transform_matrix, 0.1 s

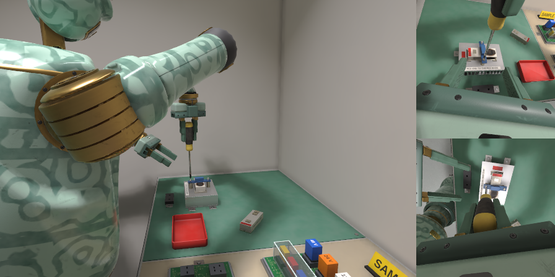R 480 101 227, 0 4 -100, 97 -23 -1, 29. L 433 153 147, 55 -62 -56, -75 -67 0, 70. Base. Camera -23 -586 388, 64 74 -19, 75 -66 -3
right matrix: 0.233 0.972 -0.001 0.480 0.972 -0.233 0.038 0.101 0.037 -0.010 -0.999 0.227; gripper: 0.029
left matrix: 0.375 -0.745 0.551 0.433 -0.414 -0.667 -0.619 0.153 0.829 0.004 -0.559 0.147; gripper: 0.070
base: 0.000 0.000 0.000

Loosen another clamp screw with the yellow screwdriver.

right matrix: 0.675 0.737 0.017 0.480 0.737 -0.675 0.033 0.101 0.036 -0.010 -0.999 0.227; gripper: 0.000
left matrix: 0.375 -0.745 0.552 0.433 -0.414 -0.667 -0.619 0.153 0.829 0.004 -0.559 0.147
